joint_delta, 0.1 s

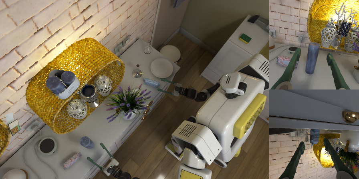R joints 36 25 -75 107 48 -10 -1, 511 -23 860, 90 43 -5, -43 87 -24, 72. L joints -28 50 31 106 15 13 -119, 470 691 981, 100 6 -5, 6 -100 1, 100. Torso joints 438. Camera 253 629 2285, 25 -30 -92, -71 -70 4

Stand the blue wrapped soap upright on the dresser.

R492523490578522470454500 L500500500500500499500500
